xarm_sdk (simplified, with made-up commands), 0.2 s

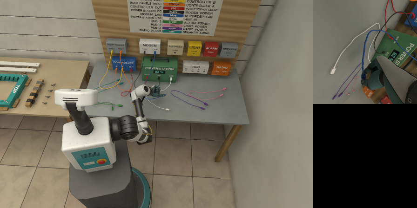R 448 -473 925, -17 -89 -43, 86 8 -50, 1, tips 9 34 125, 16 56 126, 7 45 63, -10 43 56, -22 42 51. Base. Camera -535 -200 2168, 59 -14 -80, -21 -98 1
arm.set_servo_cartesian([448.5, -473.2, 924.8, -130.6, 48.5, 136.6])
arm.set_gripper_position(11)
arm.move_thumb(8.7, 34.3, 124.7)
arm.move_index(15.9, 56.1, 126.4)
arm.move_middle(6.7, 45.0, 62.9)
arm.move_ring(-10.3, 43.3, 55.9)
arm.move_little(-21.9, 41.6, 50.9)
base.move(0.0, 0.0, 0.0)

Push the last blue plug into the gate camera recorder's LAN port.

arm.set_servo_cartesian([444.1, -469.1, 891.4, -144.8, 48.8, 115.4])
arm.set_gripper_position(0)
arm.move_thumb(11.9, 45.3, 122.1)
arm.move_index(17.6, 44.5, 122.6)
arm.move_middle(6.7, 45.0, 63.7)
arm.move_ring(-10.5, 43.1, 55.9)
arm.move_little(-21.5, 41.6, 50.9)
base.move(0.0, 0.1, 0.0)
